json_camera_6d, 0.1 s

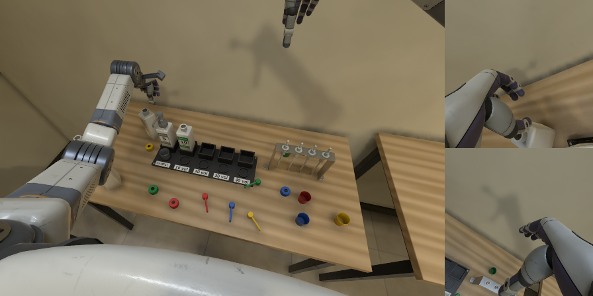R 149 -272 445, 0 59 81, 22 -79 57, 96, tips 15 -12 123, 21 106 124, 4 106 125, -13 107 122, -28 104 102. L -294 -219 845, 0 57 82, 1 82 -57, 40, tips 15 -20 124, 24 -74 125, 6 -74 125, -10 -40 66, -21 -39 60. Base. Head 12 54. Camera 773, 0 -59 -81
{"right": {"position": [0.149, -0.272, 0.445], "rotation": [-0.976, -0.175, 0.127, 0.216, -0.789, 0.574], "gripper": 0.096, "thumb": [0.015, -0.012, 0.123], "index": [0.021, 0.106, 0.124], "middle": [0.004, 0.106, 0.125], "ring": [-0.013, 0.107, 0.122], "little": [-0.028, 0.104, 0.102]}, "left": {"position": [-0.294, -0.219, 0.845], "rotation": [1.000, -0.010, 0.004, 0.010, 0.821, -0.570], "gripper": 0.040, "thumb": [0.015, -0.020, 0.124], "index": [0.024, -0.074, 0.125], "middle": [0.006, -0.074, 0.125], "ring": [-0.010, -0.040, 0.066], "little": [-0.021, -0.039, 0.060]}, "base": [0.000, 0.000, 0.000], "head": [0.218, 0.941]}

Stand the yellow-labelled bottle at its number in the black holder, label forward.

{"right": {"position": [0.150, -0.272, 0.445], "rotation": [-0.976, -0.174, 0.128, 0.216, -0.789, 0.575], "gripper": 0.096, "thumb": [0.015, -0.012, 0.123], "index": [0.021, 0.106, 0.124], "middle": [0.004, 0.106, 0.125], "ring": [-0.013, 0.107, 0.122], "little": [-0.028, 0.104, 0.102]}, "left": {"position": [-0.332, -0.204, 0.837], "rotation": [1.000, -0.003, -0.001, 0.002, 0.821, -0.570], "gripper": 0.041, "thumb": [0.015, -0.019, 0.124], "index": [0.024, -0.075, 0.125], "middle": [0.006, -0.074, 0.125], "ring": [-0.010, -0.040, 0.066], "little": [-0.021, -0.039, 0.060]}, "base": [0.000, 0.000, 0.000], "head": [0.218, 0.941]}
